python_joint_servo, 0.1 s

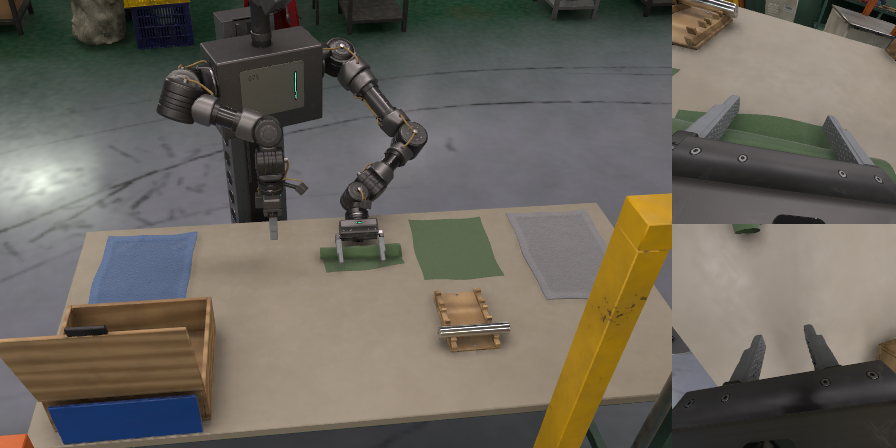R joints 114 18 -119 93 -68 12 93, 593 -188 117, 17 -6 -98, 92 -34 18, 51. L joints 60 21 -86 88 6 -48 -107, 715 29 27, 88 -32 -36, -34 -94 0, 109. Torso joints 641. Base. Camera 1904 -648 1259, -70 35 -63, 43 90 1
right.servo_j([1.997, 0.322, -2.079, 1.630, -1.192, 0.205, 1.626])
right.gripper.move(0.051)
left.servo_j([1.056, 0.367, -1.494, 1.537, 0.098, -0.837, -1.871])
left.gripper.move(0.109)
torso.move(0.641)
base.move(0.000, 0.000, 0.000)

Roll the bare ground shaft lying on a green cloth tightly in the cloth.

right.servo_j([1.997, 0.322, -2.080, 1.628, -1.191, 0.206, 1.624])
left.servo_j([1.061, 0.343, -1.492, 1.489, 0.088, -0.820, -1.870])
